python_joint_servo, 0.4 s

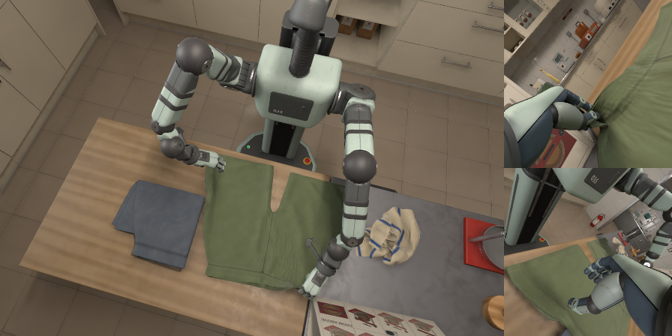R joints 151 8 -26 117 -53 -49 -97, 366 -222 151, -1 -1 -100, -27 96 0, 49, tips 13 8 104, 18 70 105, 4 70 105, -11 71 102. L joints 114 0 -14 77 -30 20 -14, 685 192 43, 33 -11 -94, -88 31 -35, 0, tips 17 -38 104, 19 -46 107, 4 -32 101, -10 -38 102. Torso joints 663. Base. Camera 740 -5 1142, -37 -7 -93, -25 97 3
right.servo_j([2.641, 0.138, -0.454, 2.042, -0.916, -0.859, -1.691])
right.gripper.move(0.049)
right.move_thumb(0.013, 0.008, 0.104)
right.move_index(0.018, 0.070, 0.105)
right.move_middle(0.004, 0.070, 0.105)
right.move_ring(-0.011, 0.071, 0.102)
left.servo_j([1.985, 0.008, -0.248, 1.351, -0.526, 0.349, -0.246])
left.gripper.move(0.000)
left.move_thumb(0.017, -0.038, 0.104)
left.move_index(0.019, -0.046, 0.107)
left.move_middle(0.004, -0.032, 0.101)
left.move_ring(-0.010, -0.038, 0.102)
torso.move(0.663)
base.move(0.000, 0.000, 0.000)

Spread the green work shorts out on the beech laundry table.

right.servo_j([2.642, 0.138, -0.455, 2.043, -0.916, -0.858, -1.693])
right.gripper.move(0.050)
left.servo_j([1.987, 0.013, -0.246, 1.349, -0.503, 0.345, -0.227])
left.move_thumb(0.020, -0.076, 0.075)
left.move_index(0.014, -0.014, 0.088)
left.move_middle(0.005, -0.027, 0.098)
left.move_ring(-0.010, -0.039, 0.102)
base.move(-0.005, 0.006, -0.019)
